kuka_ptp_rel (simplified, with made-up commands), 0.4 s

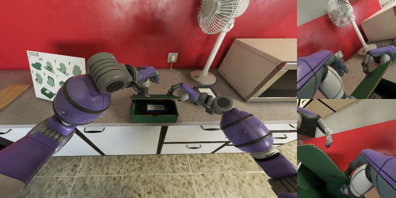R joints 32 41 -18 103 108 -35 -32, 500 -108 1031, 20 78 -59, 71 30 64, 4, tips 13 33 124, 21 52 124, 2 52 123, -12 50 121. L joints 64 25 -42 130 32 -87 40, 457 -15 1117, 25 -24 -94, -83 44 -34, 60, tips 15 -9 124, 22 -84 126, 4 -84 125, -12 -85 122. Torso joints 492. Base. Head 0 46. Camera 132 0 1386, 69 0 -72, 0 -100 0

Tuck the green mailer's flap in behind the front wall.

R: PTP_REL {A1 -0.28, A2 0.02, A3 0.15, A4 0.22, A5 0.03, A6 0.09, A7 -0.25}
R: GRIP(0.0)
R: SET_index({index_x -0.3, index_y 1.9, index_z 1.3})
R: SET_middle({middle_x -0.3, middle_y -1.0, middle_z -0.9})
L: PTP_REL {A1 -6.35, A2 0.20, A3 -4.66, A4 1.95, A5 -8.05, A6 3.45, A7 1.29}
L: GRIP(60.5)
